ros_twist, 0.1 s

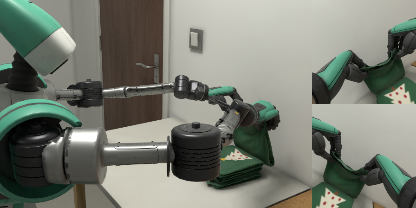R 776 -58 183, 53 31 -79, 81 10 58, 0, tips 14 34 125, 22 50 126, 2 50 127, -12 47 122, -28 49 109. L 776 55 187, 52 -31 -79, -81 11 -58, 3, tips 15 -31 125, 22 -50 125, 5 -49 126, -12 -46 121, -28 -88 110. Base. Camera -19 -867 593, 43 85 -30, 89 -45 1

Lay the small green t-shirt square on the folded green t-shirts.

right_twist: {linear: {x: -0.040, y: -0.005, z: -0.014}, angular: {x: 0.00, y: 0.00, z: 0.00}}
right_gripper: {position: 0.000}
right_thumb: {thumb_x: 0.000, thumb_y: 0.000, thumb_z: 0.000}
right_index: {index_x: 0.000, index_y: 0.000, index_z: 0.000}
right_middle: {middle_x: 0.000, middle_y: 0.000, middle_z: 0.000}
right_ring: {ring_x: 0.000, ring_y: 0.000, ring_z: 0.000}
right_little: {little_x: 0.000, little_y: 0.000, little_z: 0.000}
left_twist: {linear: {x: -0.047, y: 0.000, z: -0.005}, angular: {x: 0.00, y: 0.00, z: 0.00}}
left_gripper: {position: 0.000}
left_thumb: {thumb_x: 0.000, thumb_y: 0.000, thumb_z: 0.000}
left_index: {index_x: 0.000, index_y: 0.000, index_z: 0.000}
left_middle: {middle_x: 0.000, middle_y: 0.000, middle_z: 0.000}
left_ring: {ring_x: 0.000, ring_y: 0.000, ring_z: 0.000}
left_little: {little_x: 0.000, little_y: 0.000, little_z: 0.000}
cmd_vel: {linear: {x: 0.000, y: 0.000}, angular: {z: 0.00}}
